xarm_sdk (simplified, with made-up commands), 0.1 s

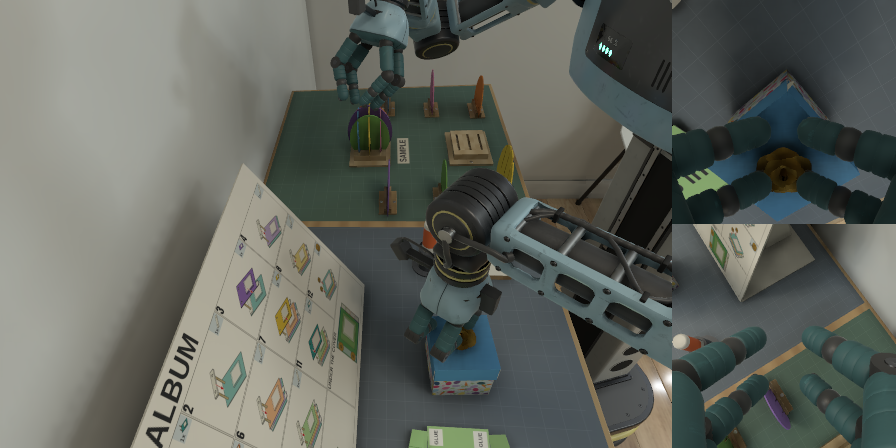R 463 -136 261, 44 37 -81, 65 -76 0, 21, tips 19 -19 131, 19 19 131, -19 19 131, -19 -19 131. L 438 185 79, 0 0 -100, -82 -58 0, 13, tips 19 15 110, 19 -15 109, -19 -15 109, -19 16 109. Base. Camera 612 460 600, -10 -70 -71, -97 22 -8
right.set_servo_cartesian([463.2, -136.1, 261.0, 179.8, -35.4, 40.6])
right.set_gripper_position(163)
right.move_thumb(18.5, -18.5, 130.6)
right.move_index(18.6, 19.1, 131.1)
right.move_middle(-18.6, 18.8, 131.1)
right.move_ring(-18.6, -18.7, 130.6)
left.set_servo_cartesian([437.7, 185.5, 78.8, 180.0, -0.2, -54.9])
left.set_gripper_position(101)
left.move_thumb(18.6, 14.7, 109.6)
left.move_index(18.6, -14.8, 109.4)
left.move_middle(-18.6, -15.0, 108.7)
left.move_ring(-18.6, 15.6, 108.7)
base.move(0.0, 0.0, 0.0)

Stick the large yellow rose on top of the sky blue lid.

right.set_servo_cartesian([463.6, -136.1, 260.8, 179.8, -35.4, 40.6])
right.set_gripper_position(165)
right.move_index(18.6, 19.3, 130.5)
right.move_middle(-18.6, 19.8, 131.0)
right.move_ring(-18.6, -18.2, 130.5)
left.set_servo_cartesian([437.3, 185.8, 76.4, 180.0, -0.2, -54.9])
left.set_gripper_position(99)
left.move_thumb(18.5, 14.4, 108.8)
left.move_index(18.6, -14.7, 109.5)
left.move_middle(-18.6, -15.1, 110.2)
left.move_ring(-18.6, 15.2, 109.6)
base.move(0.0, 0.2, 0.0)
